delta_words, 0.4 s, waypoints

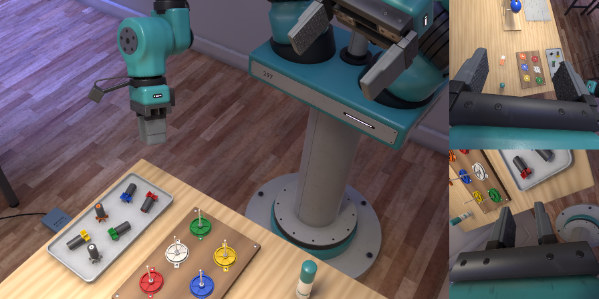R -147 643 650, 4 86 -51, -48 47 74, 30. L 120 296 419, -68 51 -53, -63 -3 78, 94. Camera 769, 0 72 69, 100 0 0

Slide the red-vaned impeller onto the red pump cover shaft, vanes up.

R left 2 down 20 near 27 tipaway 2 ccw 14 tipleft 15 L right 0
